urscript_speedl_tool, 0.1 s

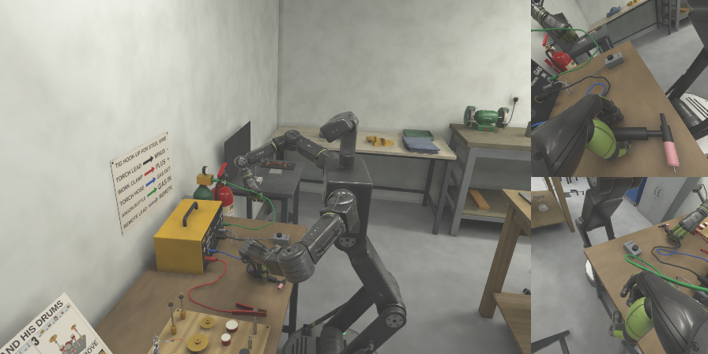R -25 832 1716, 23 91 35, 36 25 -90, 15, tips 17 26 107, 17 69 108, 6 43 74, -10 40 66, -21 39 60. L 8 929 1210, 21 98 0, -4 1 -100, 37, tips 15 -20 124, 21 -71 125, 4 -74 125, -12 -76 121, -28 -76 109. Base. Camera 947, 0 38 92, 100 -1 0

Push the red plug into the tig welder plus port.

speedl(in_tool([0.000, 0.000, 0.000, 0.00, 0.00, 0.00]), a=5) # right
rq_move(214) # right
set_thumb([0.000, 0.000, 0.000]) # right
set_index([0.000, 0.000, 0.000]) # right
set_middle([0.000, 0.000, 0.000]) # right
set_ring([0.000, 0.000, 0.000]) # right
set_little([0.000, 0.000, 0.000]) # right
speedl(in_tool([0.024, 0.000, -0.109, 0.00, 0.00, 0.00]), a=5) # left
rq_move(197) # left
set_thumb([-0.002, 0.023, 0.009]) # left
set_index([0.000, 0.000, 0.000]) # left
set_middle([0.000, 0.000, 0.000]) # left
set_ring([0.000, 0.000, 0.000]) # left
set_little([0.007, 0.013, 0.000]) # left
set_base([0.000, 0.000, 0.00])
